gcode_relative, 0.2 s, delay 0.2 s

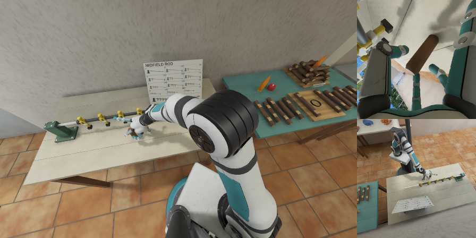R 162 637 911, -33 59 -73, -87 -49 0, 60, tips 0 -38 147, 112 -36 130, 22 31 146, -23 31 146, -112 -36 130. Base. Camera 2 224 1563, 48 26 -84, 48 -88 0

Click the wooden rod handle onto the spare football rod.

G91 G1 X0.0 Y0.0 Z0.0 A0.0 B0.0 C0.0 S50.5
M100 (thumb) 0.0 8.0 -0.6
M100 (index) -0.9 0.0 1.2
M100 (middle) -3.0 -5.1 0.1
M100 (ring) 4.1 -5.0 0.1
